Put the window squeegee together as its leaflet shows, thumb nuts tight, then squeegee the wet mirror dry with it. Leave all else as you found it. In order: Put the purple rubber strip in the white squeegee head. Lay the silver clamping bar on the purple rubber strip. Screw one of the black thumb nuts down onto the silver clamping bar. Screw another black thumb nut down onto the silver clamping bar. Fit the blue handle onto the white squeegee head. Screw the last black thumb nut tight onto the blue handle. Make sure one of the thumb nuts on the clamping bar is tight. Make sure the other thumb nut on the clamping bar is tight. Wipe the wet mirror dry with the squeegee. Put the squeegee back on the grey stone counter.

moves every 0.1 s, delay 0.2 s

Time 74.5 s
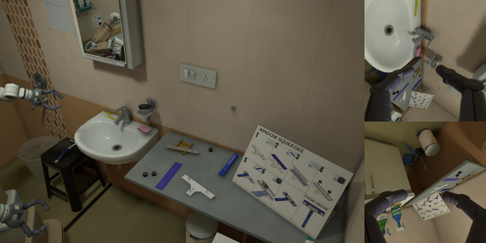C535 R368730420569564534489463592054t500464634i500535634e303655356 L325699590578549540521420556035t500526646i500475646e224696606

B505490518
B507485525
B509481533
R502502504 B511477541
B514473548
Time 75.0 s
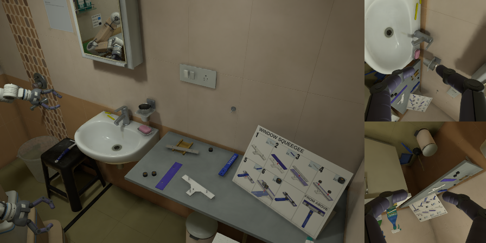C535 R374730423567564537485463592054t500464634i500535634e313655356 L323699591576549544518420557035t500526646i500475646e222696601

L499497507 B518467556
B520462563
R481495486 L479491489500501499500e526500503 B519463565
R494497486 L491494489e527505501 B519467566
L514502501e523508499 B521466568
